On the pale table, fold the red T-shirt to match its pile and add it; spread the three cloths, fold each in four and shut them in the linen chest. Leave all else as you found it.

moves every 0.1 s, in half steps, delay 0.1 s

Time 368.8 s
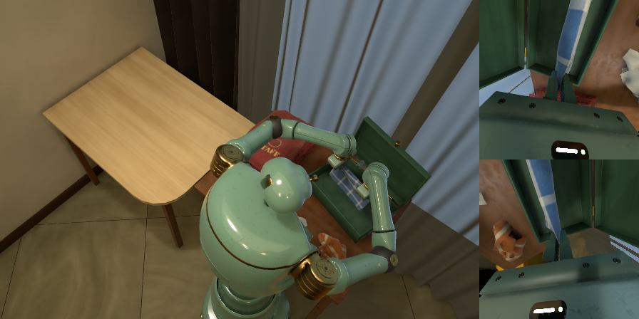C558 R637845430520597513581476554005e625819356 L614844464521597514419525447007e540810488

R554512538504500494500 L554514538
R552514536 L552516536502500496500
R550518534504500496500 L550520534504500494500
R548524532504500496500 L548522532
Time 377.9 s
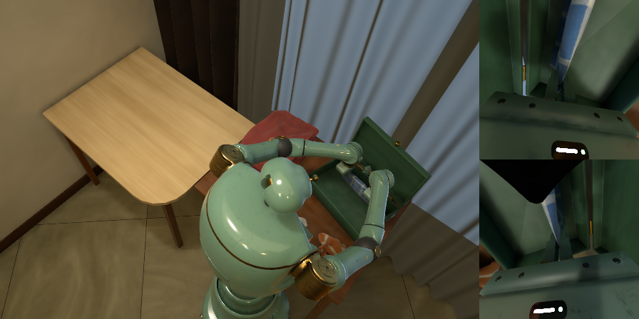C558 R650874439519598512582478553005e615827364 L628879475519597512418523447007e546824473

R463524476494500508500 L469528481494500508500e488510505
R465528476494500508500 L471530481494500508500
R467534478494500508500 L471530481494500508500
R471534481494500506500 L473528483496500508500
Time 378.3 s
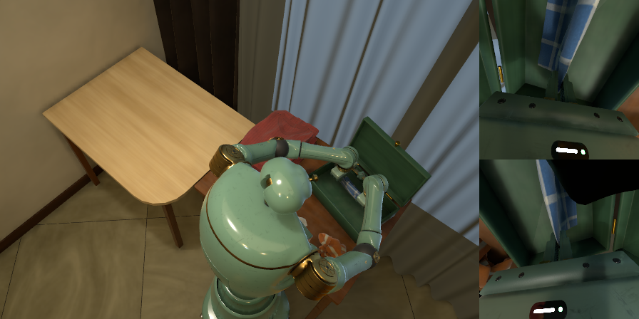C558 R642880434513599508583485554005e614831360 L622886471513599508417516446007e543827474

R475536481494500506500 L477526485496500506500
R477538483496500506500 L479526485496500506500
R479538485496500508500 L481524489496500508500
R481536487494500508500 L483522489494500508500
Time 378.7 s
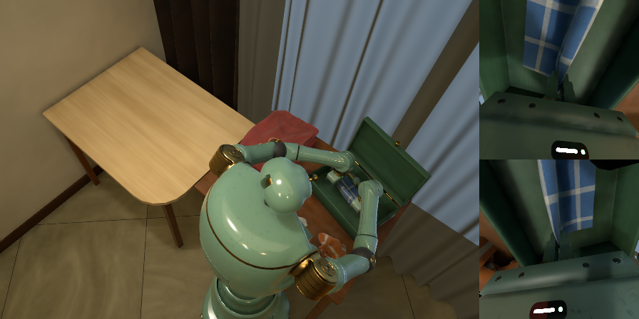C558 R638887431509599505583490554005e612834359 L618891468509599506417511446007e542829473

R484532491494500508500 L486520491494500508500
R488524493496500506500 L488516493496500506500
R492516494 L492508496498500504500
R494510496 L496504496
